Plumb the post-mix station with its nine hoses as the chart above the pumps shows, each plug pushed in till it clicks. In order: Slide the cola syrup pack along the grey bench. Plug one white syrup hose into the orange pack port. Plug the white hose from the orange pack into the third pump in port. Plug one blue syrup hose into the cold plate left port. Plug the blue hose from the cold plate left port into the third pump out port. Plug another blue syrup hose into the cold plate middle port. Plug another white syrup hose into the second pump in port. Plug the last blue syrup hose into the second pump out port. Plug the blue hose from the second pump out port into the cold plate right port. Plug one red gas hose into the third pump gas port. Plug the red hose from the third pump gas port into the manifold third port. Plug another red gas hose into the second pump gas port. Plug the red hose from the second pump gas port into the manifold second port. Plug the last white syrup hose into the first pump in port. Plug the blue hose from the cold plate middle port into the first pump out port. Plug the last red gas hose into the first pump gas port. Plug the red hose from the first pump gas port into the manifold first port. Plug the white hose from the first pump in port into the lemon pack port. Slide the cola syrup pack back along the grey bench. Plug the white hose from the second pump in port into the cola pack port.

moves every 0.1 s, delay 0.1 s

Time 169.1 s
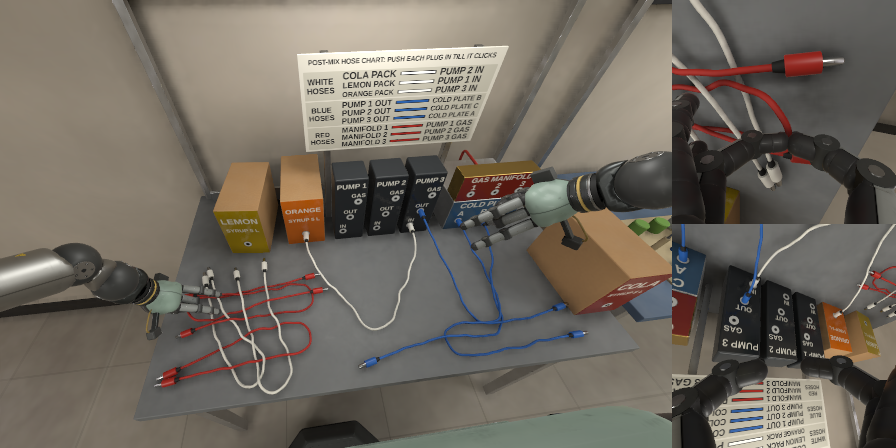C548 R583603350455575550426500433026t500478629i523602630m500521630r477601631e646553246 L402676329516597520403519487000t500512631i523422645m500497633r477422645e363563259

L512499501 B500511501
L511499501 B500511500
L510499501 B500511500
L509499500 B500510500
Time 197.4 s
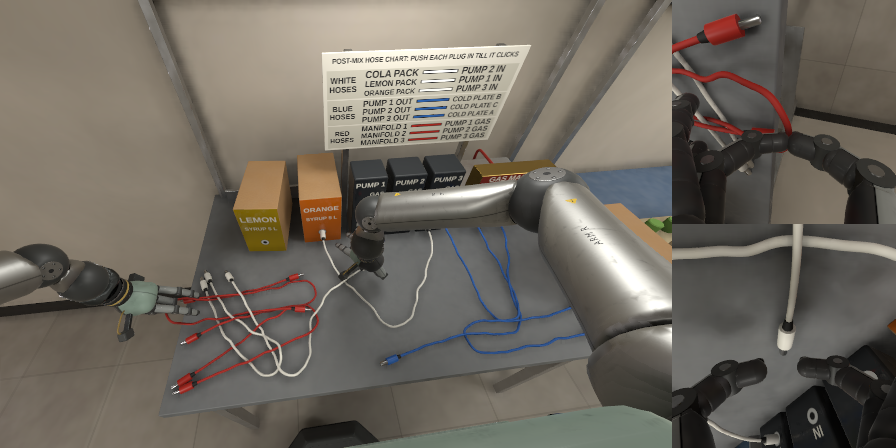C548 R525674364510592537431480569024t500477629i523602629m500519630r477603629e580571322 L389673327517597520403519487000t500511631i523422645m500497633r477422645e360560253

R500488498
R499476498500501499500
R496466497499503498500e487481506
R492464495498505496500e475469510
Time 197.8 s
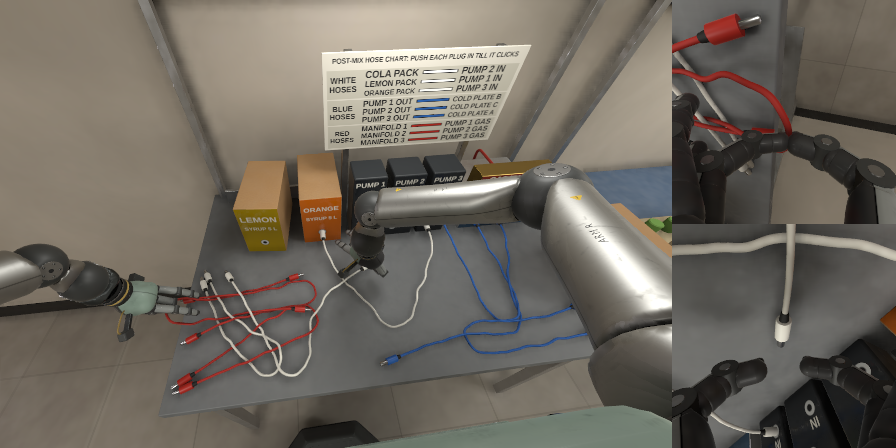C548 R524669364511592537431480570025t500477629i523603629m500520630r477603629e580569323 L389673327517597520403519487000t500511631i523422645m500497633r477422645e360561253

R487478495498508494500e458476510
R484500495498510492500e448489508
R487519497499508494500e451499504
R494528500500506496500e464508500
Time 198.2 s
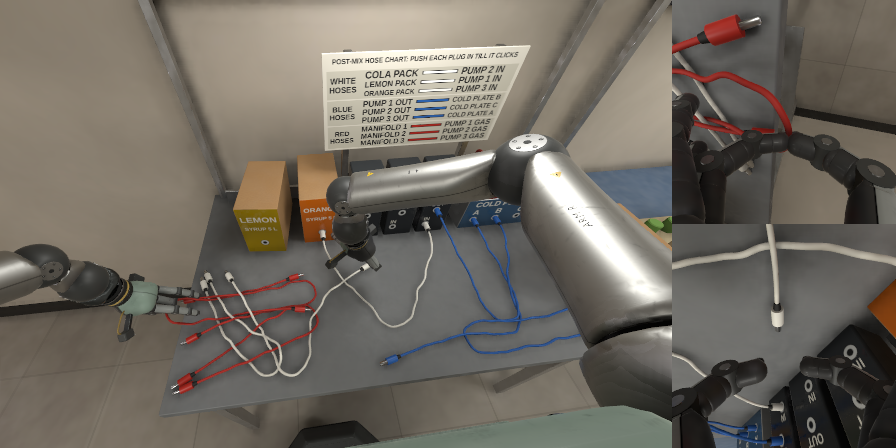C548 R519661362522592533438487577025t500477629i523603629m500520630r477603629e565559327 L389673327517597520403519487000t500511631i523422645m500497633r477422645e360560253

R501527501
R504521501
R504511501500500500500
hold
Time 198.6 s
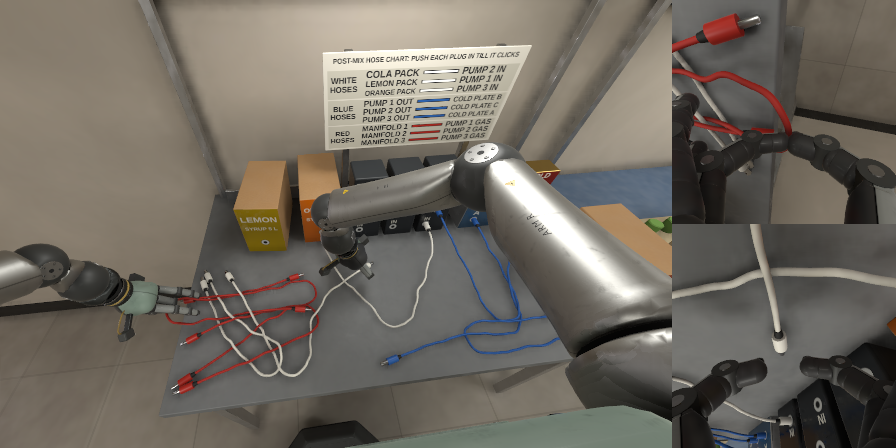C548 R518672363527591531442490580025t500477629i523603629m500520630r477603629e556564326 L389674327517597520403519487000t500511631i523422645m500497633r477422645e360560253

hold
hold
hold
hold
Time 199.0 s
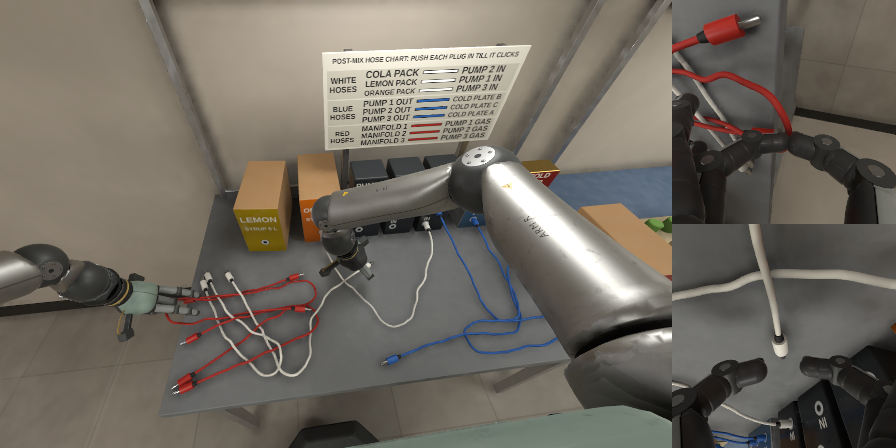C548 R518673363527591531442490581025t500477629i523603629m500520630r477603629e556564326 L389673327517597520403519487000t500511631i523422645m500497633r477422645e360560253

R503508500t500505500m500497500
R505516500500499500500t500503499m500497499
R505521501t500510495i500496504m500486493r500496504
R505520502500499500500t500502500i500499500m500498500r500500501
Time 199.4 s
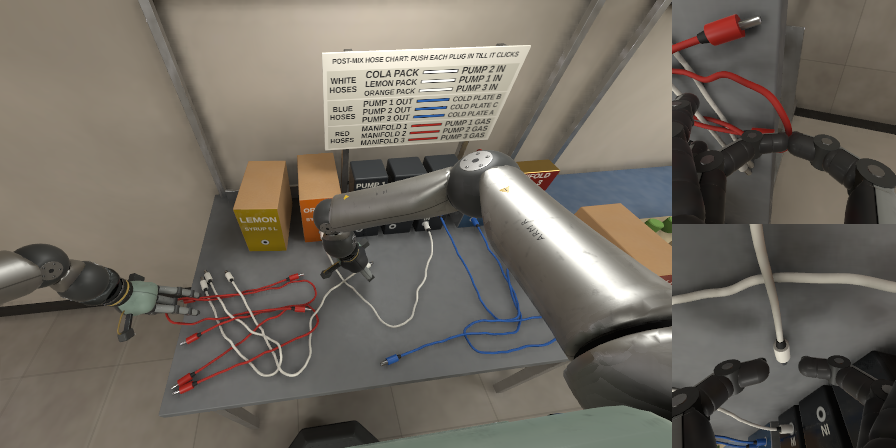C548 R519677363527591531441490580021t500480629i523603629m500518630r477603629e556567326 L389673327517597520403519487000t500511631i523422645m500497633r477422645e360560253

R504518501t500503499i500499501m500495498r500499501
R503513500t500509496i500497503m500487494r500498502
R502506499t500499501i500502498m500503502r500501499
Rt500498502r500503497
